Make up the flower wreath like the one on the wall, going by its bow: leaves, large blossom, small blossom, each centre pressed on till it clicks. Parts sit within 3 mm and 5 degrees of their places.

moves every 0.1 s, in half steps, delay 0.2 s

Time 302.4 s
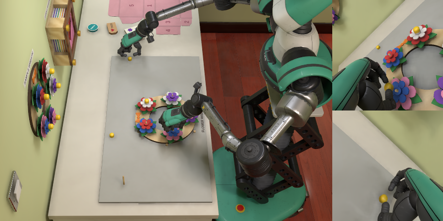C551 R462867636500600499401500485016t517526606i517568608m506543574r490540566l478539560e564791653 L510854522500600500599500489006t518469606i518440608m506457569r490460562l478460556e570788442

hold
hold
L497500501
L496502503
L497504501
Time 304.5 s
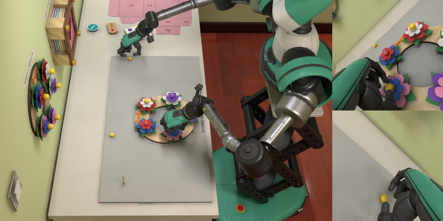C551 R462867636500600499401500485016t517526606i517568608m506543574r490540566l478539560e564791653 L510856522500600500599500489009t518471607i518438608m506457569r490460562l478460556e570789443

Lm500500504r500500502
Lr500500502l500500501
Lt500497500i500503500l501501502
Lt500495500i500505500
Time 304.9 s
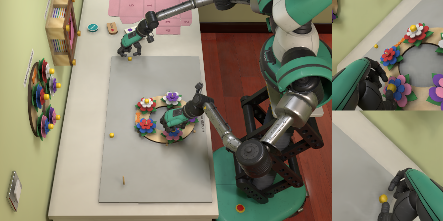C551 R462867636500600499401500485016t517526606i517568608m506543574r490540566l478539560e564791653 L510855522500600500599500489009t518470607i518436608m506457574r490460565l478460558e570789442

L500502500i500505500
L500504500t500497500i501506500
Li501506500
L500502500t500499500i501506500
L500504500t500498500i501506500
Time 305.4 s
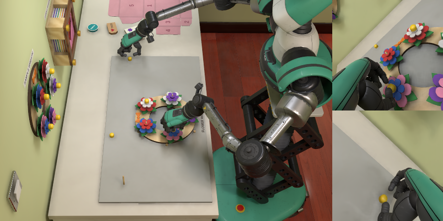C551 R462867636500600499401500485016t517526606i517568608m506543574r490540566l478539560e564791653 L510855522500600500599500489001t518466607i519442608m506457574r490460566l479461560e570789442

L502508501t500497500i500504499
L502512501t500497500
L502516501t500496500
L501522498
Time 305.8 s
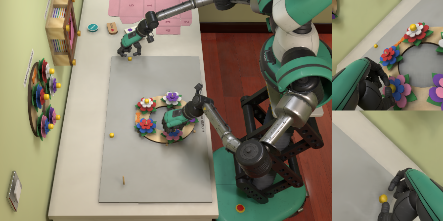C551 R462867636500600499401500485016t517526606i517568608m506543574r490540566l478539560e564791653 L510856522500600500599500489000t517463606i519448608m506457574r490460566l479461560e570790443

L501526498
L501530498t501497501
Lt501498501
Lt501498502
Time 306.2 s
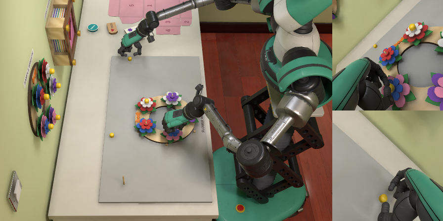C551 R462866636499600499401499485016t517526606i517568608m506543574r490540566l478539560e564791653 L510857523499600501599501489000t517462605i519448606m506457574r490460566l479461560e570790443

hold
hold
R493518501501500498500t500502500i500497500 L501510498t501503502i500498502
R492532502t500505500i500495500 L498492499t501505502i499494502e494488499
R493528501 L485482498t500509503i498488502
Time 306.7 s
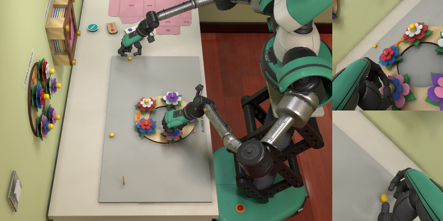C551 R462867636499600499401499486015t517526606i517568608m506543574r490540566l478539560e564791652 L510857523499600501599501489000t517462604i519448606m506457574r490460566l479461560e570790443

R497512501i501495500 L469476499t500510501i498485501
Ri501495500 L450482499t500508501
Rt500501500i501495500 L431490500t500505500
Ri500497500 L415498501t500502500
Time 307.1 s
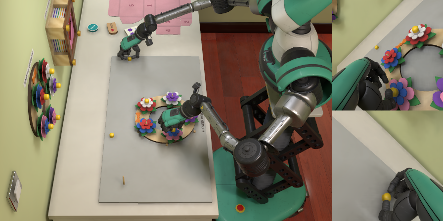C551 R461872636500600500401500485008t517530606i518563608m506543574r490540566l478539560e563793650 L506854522500600500599500489010t517471607i518435608m506457574r490460566l479461560e567788444

Rt500500499i500499499m500500499r500501499l501500499 L406504500
Rm500500498r500500497l501500497 L402508500e461498545
Rt500502500i500497499m500500497 L402510500e460496551
Rm500500497r500500497 L404514499
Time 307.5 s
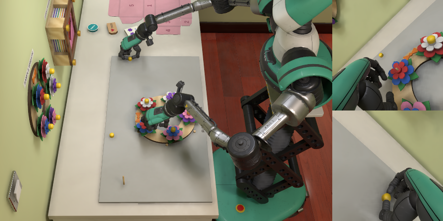C551 R461871636500600500401500485007t517530606i518560608m506543573r490540566l479539560e563793650 L487854523501600500599499489015t517474607i517432608m506457574r490460566l479461560e560788453

Rl500501498 L406516500
Rm500500498r500501498 L406520500499500502500
L406522500
L418524500
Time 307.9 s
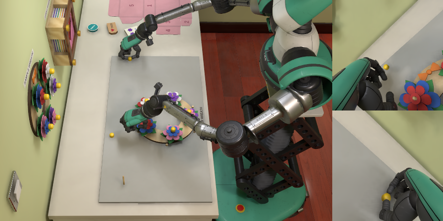C551 R461871636500600500401500485006t517531607i518560608m507544570r490540563l479540556e563793650 L467857523501600500599499489015t517474607i517432608m506457574r490460566l479461560e552789467

R500500500 L434526500
R504492497 L454526500
R507482492 L470524500499500502500
R517474478 L487516499
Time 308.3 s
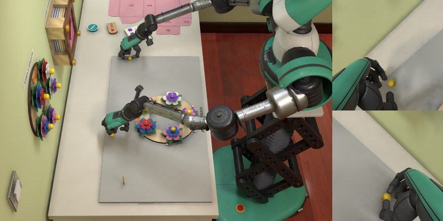C551 R461871636500600500401500485006t517531607i518560609m507543569r490541562l479540556e563793651 L450862523501600500599499489015t517474607i517432608m506457574r490460566l479461560e547791485

R529470461
R543470444502500501500 L501500498
R552470433
R558474425
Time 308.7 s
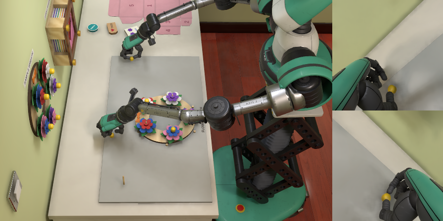C551 R466866630500600500401500486006t517531607i518560608m507543569r490541562l479540556e567790657 L448865523500600500599500489015t517474607i517432608m506457574r490460566l479461560e547792489

R560476421
R562478418
R562478418
R562480418
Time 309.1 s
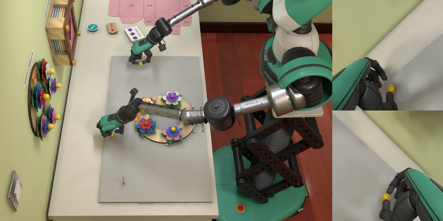C551 R478860613499600500401499485006t517531607i518560608m507543569r490541562l479540556e572789661 L448865523500600500599500489015t517474607i517432608m506457574r490460566l479461560e547792489

R563482416e497502496
R566486415e491504491
R563486416
R565492417
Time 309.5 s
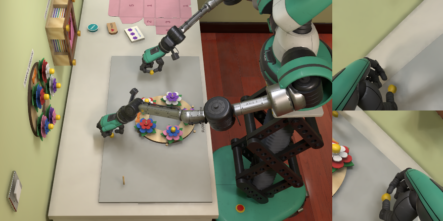C551 R491856595499600500401499486006t517531607i518560608m507543569r490541562l479540556e572790661 L448865523500600500599500489015t517474607i517432608m506457574r490460566l479461560e547792489

R562492418
R554496427
R546502439
R534510455
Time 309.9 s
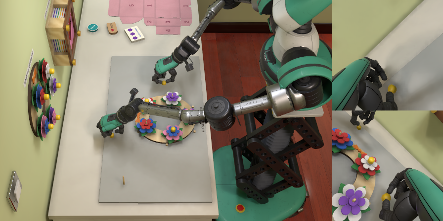C551 R504854578500600500401500485006t517531607i518560608m507543569r490541562l479540556e569795656 L448865523500600500599500489015t517474607i517432608m506457574r490460566l479461560e547792489

R524512470
R512510486
hold
hold
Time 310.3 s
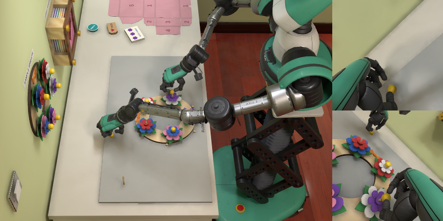C551 R511856569500600500401500485006t517531607i518560608m507543569r490541562l479540556e567798652 L448865523500600500599500489015t517474607i517432608m506457574r490460566l479461560e547792489

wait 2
R499500502
R498500503
R499502502
R500506500
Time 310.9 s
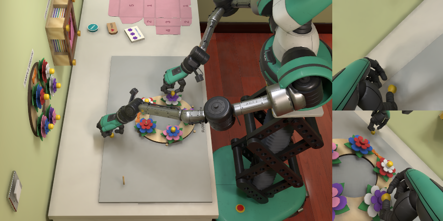C551 R511856569500600500401500485006t517531607i518560608m507543569r490541562l479540556e568798652 L448865523500600500599500489015t517474607i517432608m506457574r490460566l479461560e547792489

R500508500
R500508500e496496500
R500508500
R500510500
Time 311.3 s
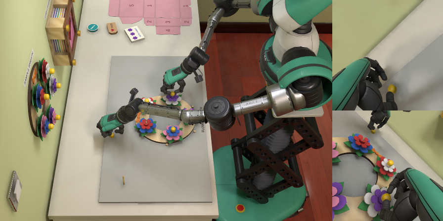C551 R511858569500600500401500485006t517531607i518560608m507543569r490541562l479540556e567798652 L448865523500600500599500489015t517474607i517432608m506457574r490460566l479461560e547792489

R500508500
hold
hold
R500502500t500501499i500499499
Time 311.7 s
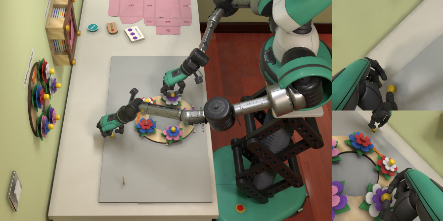C551 R511859569500600500401500485006t517531607i518560608m507543569r490541562l479540556e567798652 L448865523500600500599500489015t517474607i517432608m506457574r490460566l479461560e547792489

Rt499500500i500499500
Rt500499500i500501500
R500498500t500498500i500502500
R500488500t500497500i499503500
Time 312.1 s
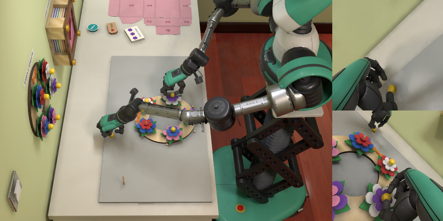C551 R511859569500600500401500485006t517531607i518561609m507543569r490541562l479540556e567798652 L448865523500600500599500489015t517474607i517432608m506457574r490460566l479461560e547792489

R501480498t500497500
R501484498t501500500i500502500m500500502r500500502l500500501
Rt500501500i500501499m500500504l500500502
hold
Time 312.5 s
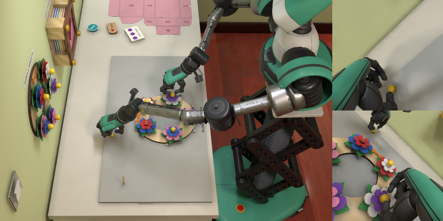C551 R511857569500600500401500485011t517528607i517564609m507543569r490541562l479540556e567798652 L448865523500600500599500489015t517474607i517432608m506457574r490460566l479461560e547792489

Rm500500503r500500502
Rt500503500i500497500r500500503l501499502
R500502500t500505500i500495500
Rr500500501
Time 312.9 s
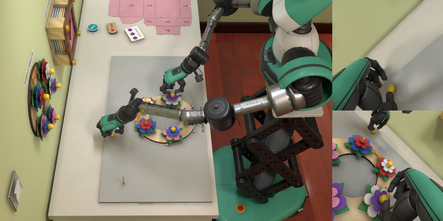C551 R511857569500600500401500485009t517530607i518564608m507543573r490540565l479540558e567798652 L448865523500600500599500489015t517474607i517432608m506457574r490460566l479461560e547792489

R502502501t500503500i500495500
R502502501i500495500
R500504500t500502500i500495500
R500504500t500502500i501495500
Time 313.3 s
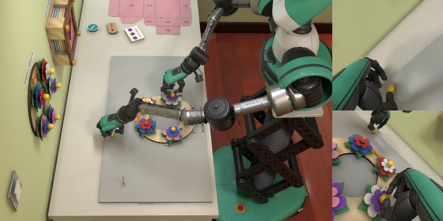C551 R511857569500600500401500485001t517534607i518558608m507543574r490540566l479539559e567798652 L448865523500600500599500489015t517474607i517432608m506457574r490460566l479461560e547792489

R501508498t500503500i501495500
R501510498t500503500
R502518501t500503500i500497500
R501522503
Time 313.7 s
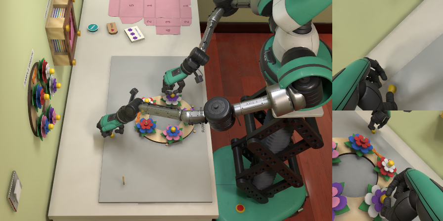C551 R511858569500600500401499485000t517537606i519552608m507543574r490540566l479539559e567798652 L448865523500600500599500489015t517474607i517432608m506457574r490460566l479461560e547792489

R501528503
R501532503t501503501
R501532503502502497500
hold
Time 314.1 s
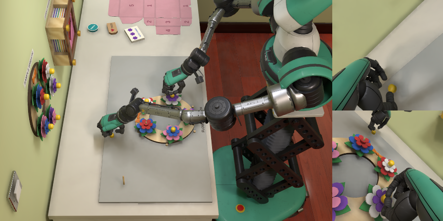C551 R511859569498600499401498485000t517537605i519552606m507543574r490540566l479539559e568799652 L448865523500600500599500489015t517474607i517432608m506457574r490460566l479461560e547792489

Rt501502500i500498500
Rt502510496i502491495m500500498r500500497l500500498
R503526504t503513494i503488493r500500498 L496504500t500497500i500503500
R503508504t502508497i501495497 L497516498t500495500i500505500
